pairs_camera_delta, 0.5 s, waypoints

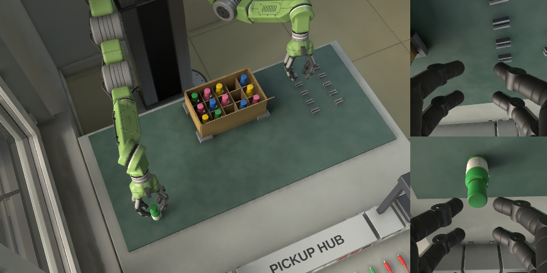R -172 235 1598, 18 71 68, 92 -37 15, 30, tips 19 -23 147, 18 23 147, -18 23 147, -18 -24 147. L 352 -233 1791, 10 78 62, 99 -15 3, 29, tips 18 23 146, 18 -23 147, -18 -24 147, -18 24 147. Base. Camera 1647, -4 -47 -88

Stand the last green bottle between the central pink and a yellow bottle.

R: position x=+5 y=+21 z=+23 rotation rx=-0.1 ry=+0.0 rz=+0.0 grip=+1 index index_x=+0 index_y=+0 index_z=+0 middle middle_x=+0 middle_y=+0 middle_z=+0 ring ring_x=+0 ring_y=+1 ring_z=+0 | L: position x=+0 y=+0 z=+0 grip=+1 thumb thumb_x=+0 thumb_y=+1 thumb_z=+0 index index_x=+0 index_y=+0 index_z=+0 middle middle_x=+0 middle_y=+0 middle_z=+0 ring ring_x=+0 ring_y=+0 ring_z=+0
